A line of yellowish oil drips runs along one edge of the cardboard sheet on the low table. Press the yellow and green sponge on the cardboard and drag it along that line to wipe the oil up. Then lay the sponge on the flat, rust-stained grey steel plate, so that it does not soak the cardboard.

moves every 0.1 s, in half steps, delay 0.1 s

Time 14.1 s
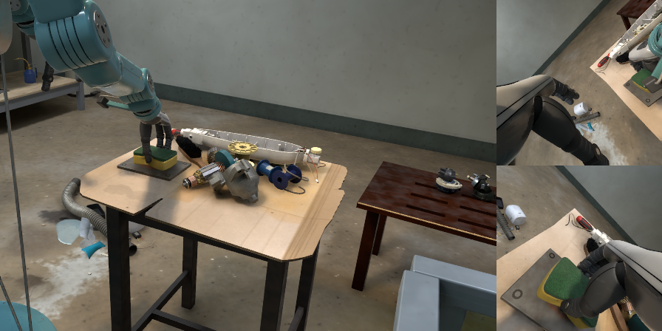C523 R447607523500600501536500593041t515517625i521573626m504573626e433525436 L397564517500600500464500407096t515512623i521394624m504394625e314525495

hold
hold
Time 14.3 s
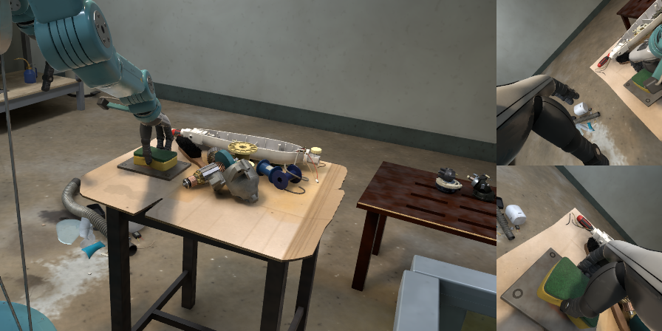C523 R448608523500600501536499593041t515517625i521573626m504573626e433525436 L397564517500600500464500407096t515512623i521394624m504394625e314525495

Rt501504500i500499500m500500501
Rt500492501i500511501m500512501
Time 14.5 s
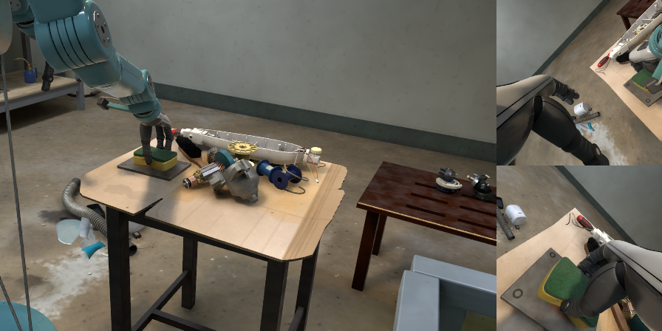C523 R448608523500600501536499593042t515517625i521574626m504573626e433525436 L397564517500600500464500407096t515512623i521394624m504394625e314525495

Rt500479500i500520501m500523500
Rt500478499i500522500m500523499
